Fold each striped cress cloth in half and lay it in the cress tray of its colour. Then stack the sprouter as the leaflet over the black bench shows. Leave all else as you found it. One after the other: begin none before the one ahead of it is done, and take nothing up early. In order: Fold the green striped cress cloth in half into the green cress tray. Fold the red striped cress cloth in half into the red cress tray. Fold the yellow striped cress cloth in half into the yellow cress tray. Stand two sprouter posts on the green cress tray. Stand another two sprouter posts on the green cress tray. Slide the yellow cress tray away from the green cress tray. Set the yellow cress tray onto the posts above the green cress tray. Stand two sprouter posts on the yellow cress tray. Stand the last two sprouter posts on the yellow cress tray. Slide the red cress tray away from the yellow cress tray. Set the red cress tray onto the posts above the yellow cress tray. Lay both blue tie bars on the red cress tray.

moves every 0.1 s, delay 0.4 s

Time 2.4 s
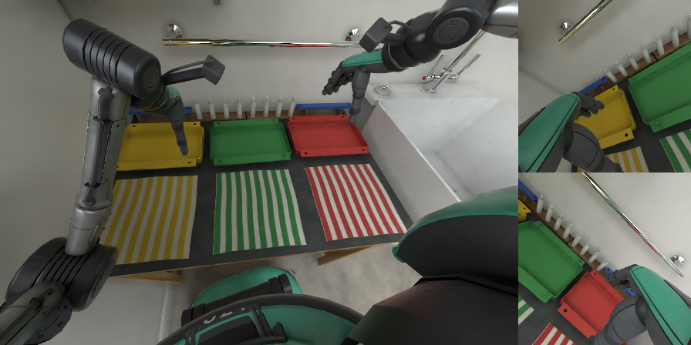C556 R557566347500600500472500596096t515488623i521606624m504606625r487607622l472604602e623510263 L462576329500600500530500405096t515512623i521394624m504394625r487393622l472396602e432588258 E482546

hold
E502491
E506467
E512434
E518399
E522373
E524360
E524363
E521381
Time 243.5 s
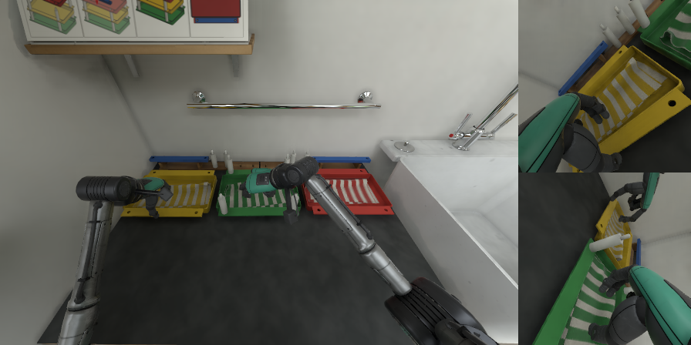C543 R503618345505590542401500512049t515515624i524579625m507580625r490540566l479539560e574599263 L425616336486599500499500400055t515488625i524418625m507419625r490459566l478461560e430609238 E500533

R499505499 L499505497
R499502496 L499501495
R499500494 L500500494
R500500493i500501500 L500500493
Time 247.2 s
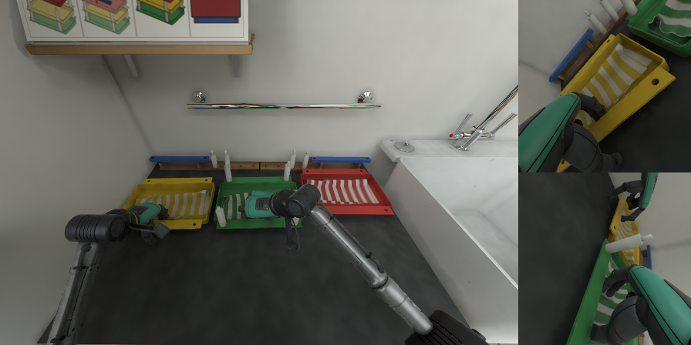C543 R503625331505591542401500511051t515514625i524579625m507580625r490540566l479539560e579603252 L426625320486599500499500400055t515489625i523418625m507418625r490459566l478461560e429609218 E500533

R497466503e491495516
R496462502e490493519
R496461502 Li500501499
R496464501
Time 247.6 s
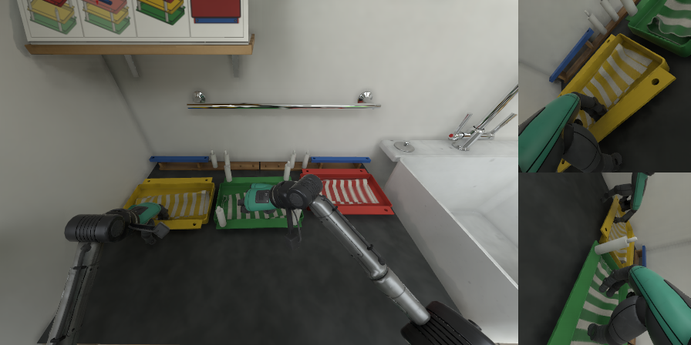C543 R503618332505591542401500511051t516514625i524579625m507580625r490540566l479539560e578602255 L426625320486599501499500400055t515489625i524418626m507418625r490459566l478461560e429609218 E500533

R497471501
R498484500
R499494500 Li499501500
hold
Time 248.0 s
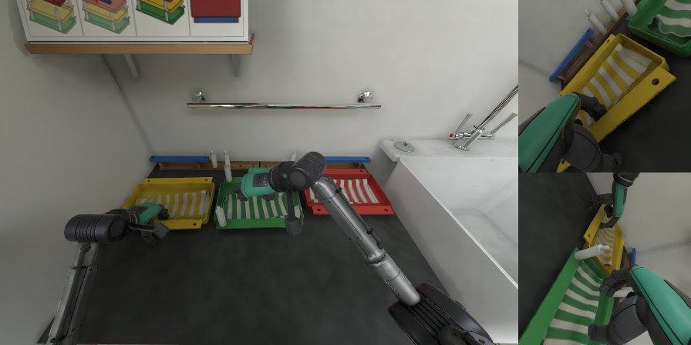C543 R501604333505591542401500511051t515514625i523579625m507580625r490540566l479539560e575599262 L426625320486599500499500400055t515489625i524418626m507418625r490459566l478461560e429609218 E500533

hold
hold
hold
B498500500
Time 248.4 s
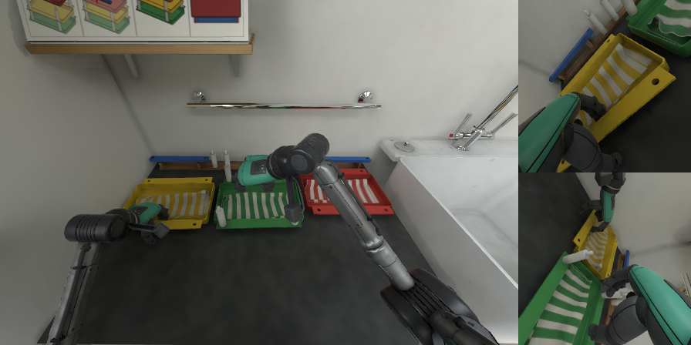C543 R500596334505591542401500512051t515514625i523579625m507580625r490540566l479539560e573597267 L426625320486599500499500400056t515489625i524418625m507418625r490459566l478461560e429609218 E500533

B496500500
Li500501501 B495500500
B494500500
Li501502500 B492500500
B490500500
B490500500
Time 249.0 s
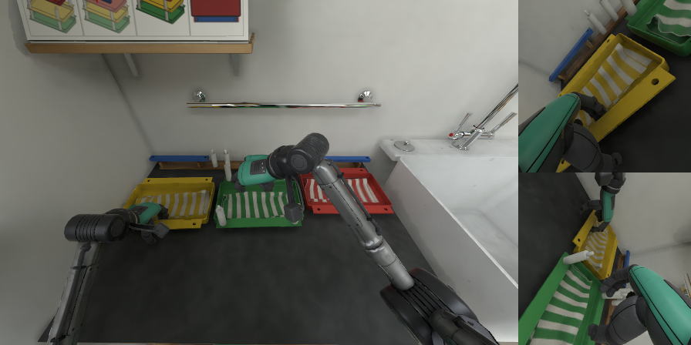C543 R500596334505591542401500512051t515514625i523579625m507580625r490540566l479539560e573597267 L426625320486599500499500400056t515489625i523418625m507418625r490459566l478461560e429609218 E500533

B489500500
B489500500
B489500500
B490500500
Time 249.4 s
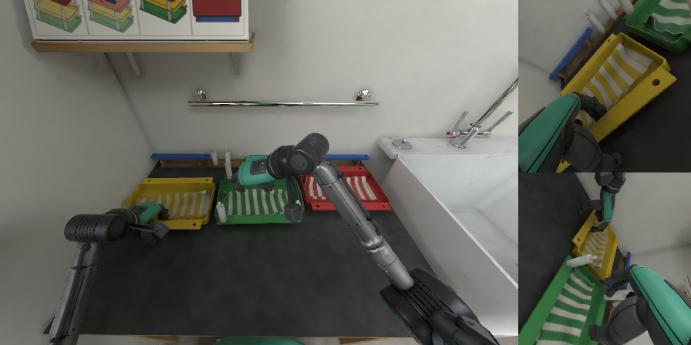C543 R500596334505591542401500512051t515514625i523579625m507580625r490540566l479539560e573597267 L426625320486599500499500400055t515489625i524419625m507418625r490459566l478461560e429609218 E500533

B490500500
Li499500500 B491500499
B492500499
B493500500
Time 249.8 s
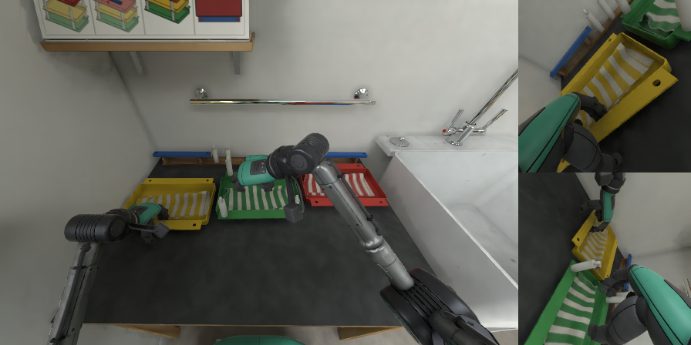C543 R500596334505591542401500512051t515514625i523579625m507580625r490540566l479539560e573597267 L426625320486599500499500400055t515489625i524419625m507418625r490459566l478461560e429609218 E500533

B495500501
B497500500
hold
B499500500
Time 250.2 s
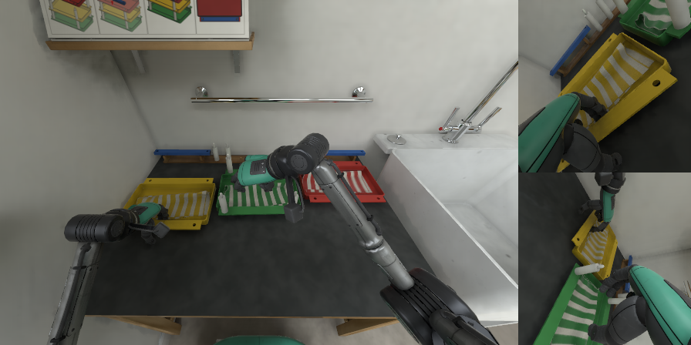C543 R500596334505591542401500512051t515514625i523579625m507580625r490540566l479539560e573597267 L426625320486599500499500400055t515489625i523418625m507418625r490459566l478461560e429609218 E500533

B498500500
B496500500
B494500500
B493500500
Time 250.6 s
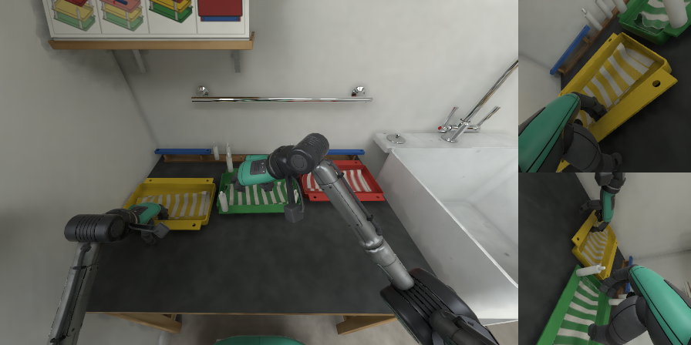C543 R500596334505591542401500512051t515514625i523579625m507580625r490540566l479539560e573597267 L426625320486599500499500400055t515489625i523418625m507418625r490459566l478461560e429609218 E500533

Li501500500 B492500500
B491500500
B490500500
Li500501500 B489500500
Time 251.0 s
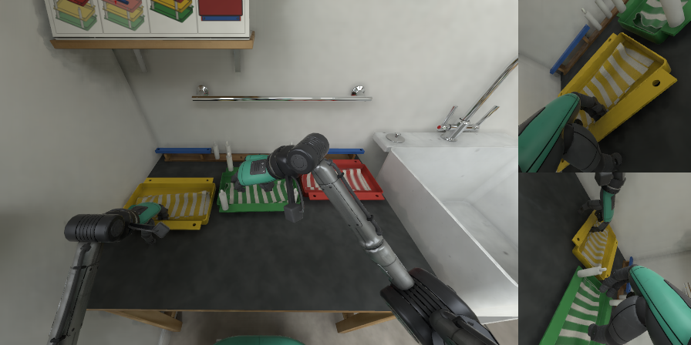C543 R500596334505591542401500512051t515514625i523579625m507580625r490540566l479539560e573597267 L426625320486599500499500400056t515489625i523418625m507418625r490459566l478461560e429609218 E500533

B489500500
Lm499501500 B489500500
B490500500
B490500500
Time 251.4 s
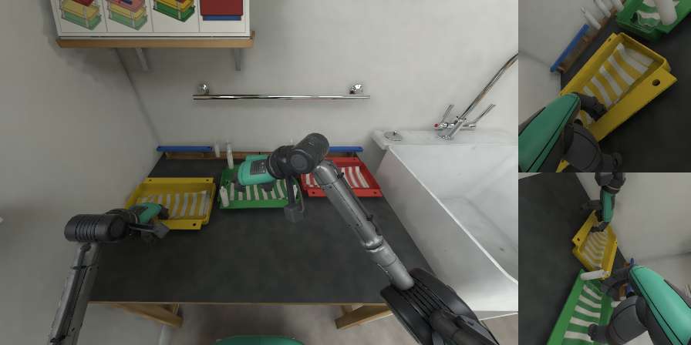C543 R500596334505591542401500512051t515514625i523579625m507580625r490540566l479539560e573597267 L426625320486599500499500400056t515489625i524418625m507418625r490459566l478461560e429609218 E500533

B491500500
B492500500
Li499501500 B494500500
B495500500
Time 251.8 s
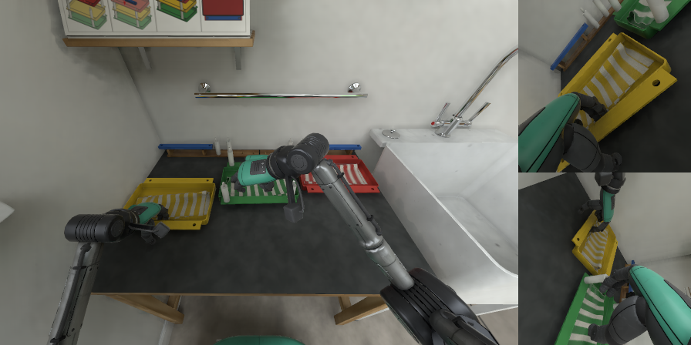C543 R500596334505591542401500512051t515514625i523579625m507580625r490540566l479539560e573597267 L426625320486599500499500400056t515489625i524418625m506418625r490459566l478461560e429609218 E500533

hold
Lm501501500
Li500502500 B499500500
B497500500
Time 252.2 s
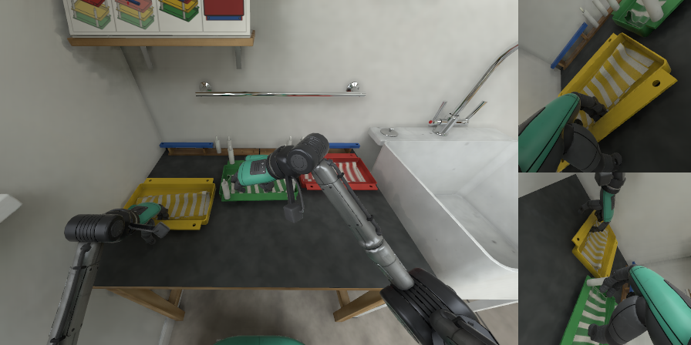C543 R500596334505591542401500512051t515514625i523579625m507580625r490540566l479539560e573597267 L426625320486599501499500400056t515489625i524418625m506418625r490459566l478461560e429609218 E500533

Li501500500 B496500500
Lm499500500 B494500500
B493500500
B491500500
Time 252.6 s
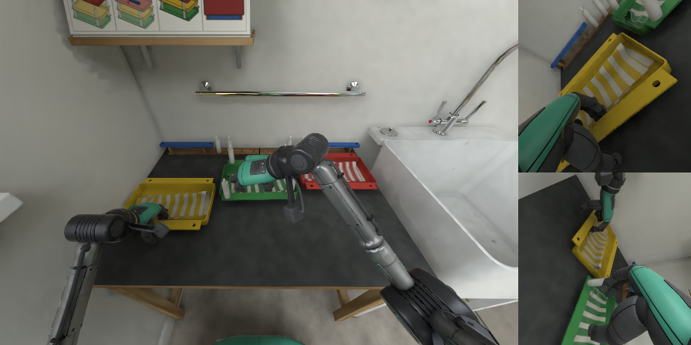C543 R500596333505591542401500512051t515514625i523579625m507580625r490540566l479539560e573597266 L426625320486599500499500400055t515489625i523419625m507418625r490459566l478461560e429609217 E500533

B490500500
Lm501500500 B489500500
Li499501500 B490500500
B489500500
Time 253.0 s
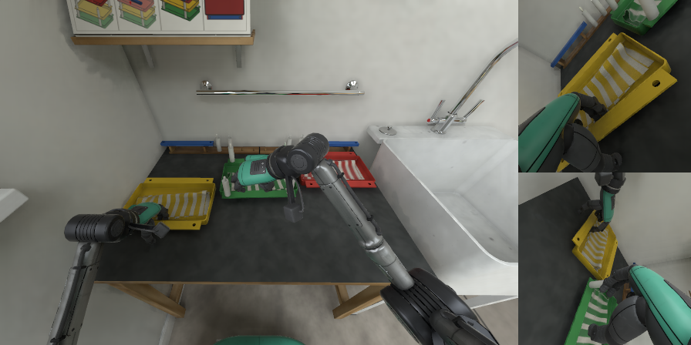C543 R500596334505591542401500512051t515514625i523579625m507580625r490540566l479539560e573597267 L426625320486599500499500400056t515489625i524418625m506418625r490459566l478461560e429609218 E500533

B489500500
B490500500
B491500500
B491500500
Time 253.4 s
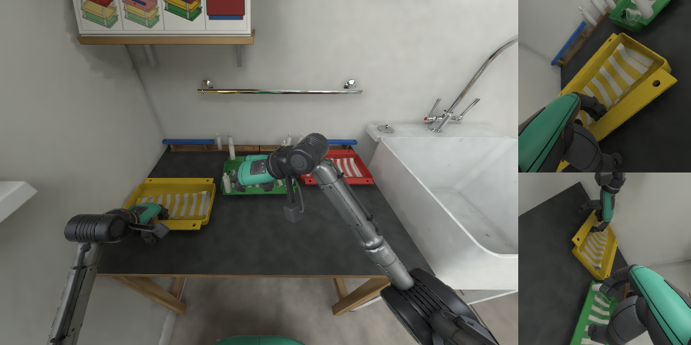C543 R500596334505591542401500512051t515514625i523579625m507580625r490540566l479539560e573597267 L426625320486599501499500400056t515489625i524418625m507418626r490459566l478461560e429609218 E500533

B492500500
B494500500
Li501501500m499501500 B496500500
hold
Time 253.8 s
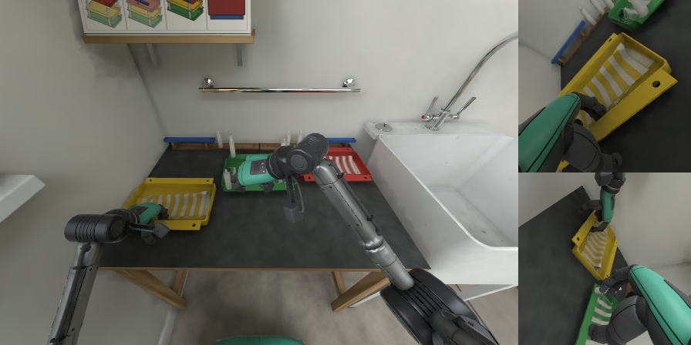C543 R500596334505591542401500512051t515514625i523579625m507580625r490540566l479539560e573597267 L426625320486599500499500400056t515489625i523418625m507418626r490459566l478461560e429609218 E500533

hold
B499500500
B497500500
B495500500
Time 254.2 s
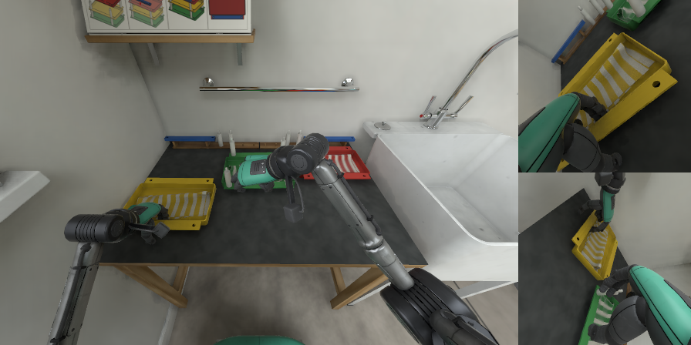C543 R500596334505591542401500512051t515514625i523579625m507580625r490540566l479539560e573597267 L426625320486599501499500400056t515489625i524418625m506418626r490459566l478461560e429609218 E500533

Li499500500m501500500 B493499500
B492499500
B491500500
B491501500
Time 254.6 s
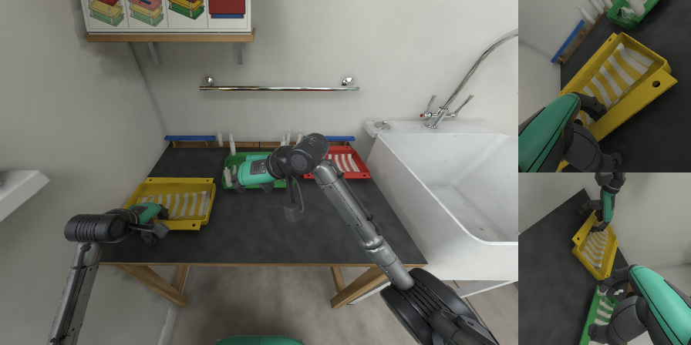C543 R500596333505591542401500512051t515514625i523579625m507580625r490540566l479539560e573597267 L426625320486599500499500400055t515489625i524418625m506418626r490459566l478461560e429609218 E500533

Li500501500 B490500500
B489500500
B489500500
Lm499501499 B489500500
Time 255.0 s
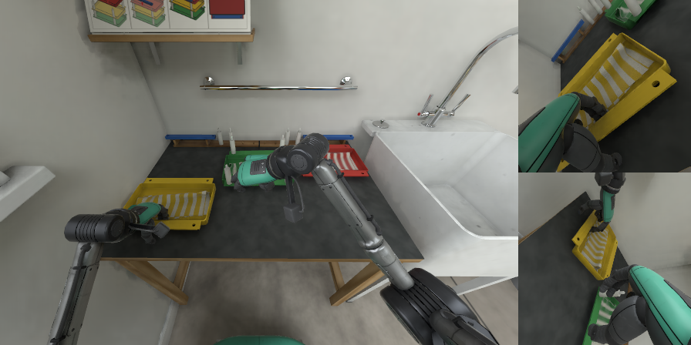C543 R500596334505591542401500512051t515514625i523579625m507580625r490540566l479539560e573597267 L426625320486599500499500400056t515489625i523418625m507418626r490459566l478461560e429609218 E500533

B490500500
B490500500
B492500500
B493500500
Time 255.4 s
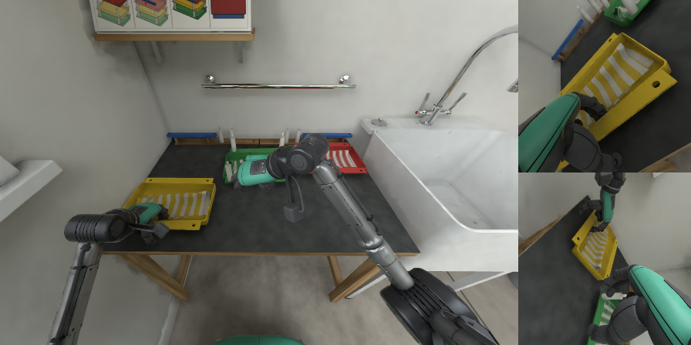C543 R500596334505591542401500512051t515514625i523579625m507580625r490540566l479539560e573597267 L426625320486599501499500400056t515489625i523418625m507418626r490459566l478461560e429609218 E500533

Lm501501501 B494500500
B495500500
hold
hold
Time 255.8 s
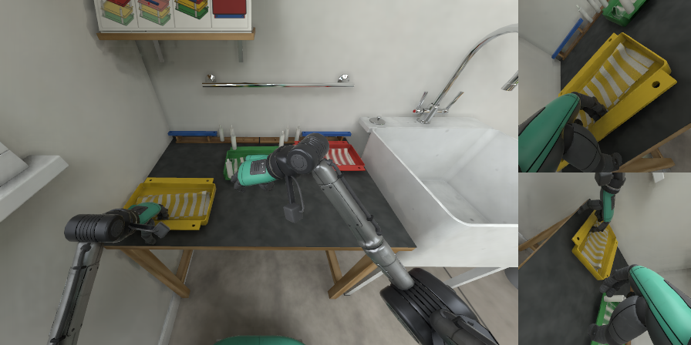C543 R500596334505591542401500512051t515514625i523579625m507580625r490540566l479539560e573597267 L426625320486599501499500400056t515489625i523418626m506418625r490459566l478461560e429609218 E500533

Li501501500 B498500500
B495500500
B492500500
B491500500
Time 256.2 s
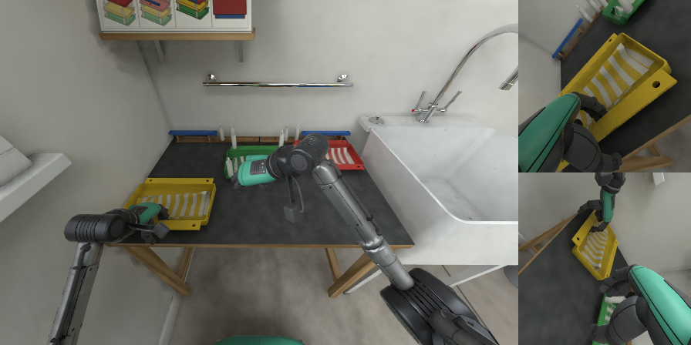C543 R500596334505590542401500512051t515514625i523579625m507580625r490540566l479539560e573597267 L426625320486599501499500400056t515489625i523418626m507418626r490459566l478461560e429609218 E500533

Li499500500m499500499 B491500500
B492500500
B494500500
B496500500
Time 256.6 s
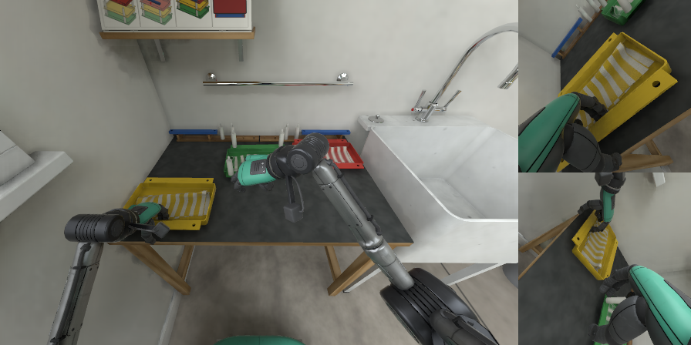C543 R500596334505591542401500512051t515514625i523579625m507580625r490540566l479539560e573597267 L426625320486599500499500400055t515489625i524418626m507418626r490459566l478461560e429609218 E500533

hold
hold
Lm500501500
hold
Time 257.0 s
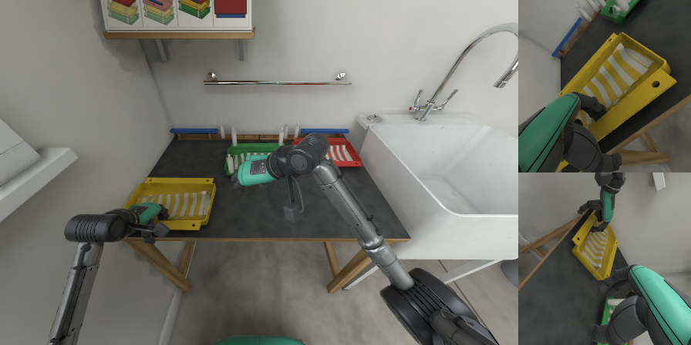C543 R500596334505591542401500512051t515514625i523579625m507580625r490540566l479539560e573597267 L426625320486599501499500400056t515489625i523418626m506418625r490459566l478461560e429609218 E500533

hold
R496500500 L500496500
R492500502 L500493501
R488500503 L500490502
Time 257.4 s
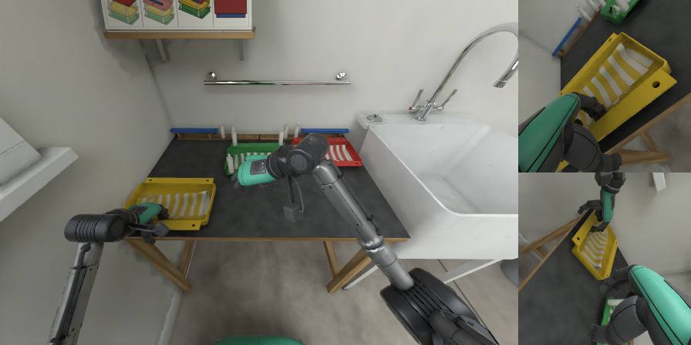C543 R500596334505591542401500512051t515514625i523579625m507580625r490540566l479539560e573597267 L426625320486599500499500400056t515489625i523418626m506418625r490459566l478461560e429609218 E500533

R485501503 L500490502
R482502504e493495509 L500489502
R480502505t500503500i500497500m500497500e498491513 L500489503t500497500i500503500m500502500
R479503505500499500500t500509500i500492500m500491500e500488515 L500490504t500492500i500508500m500508500
R478505505500498500500t500502499i500499500m500499500e499487514 L500491504t500488500i500512500m500512500
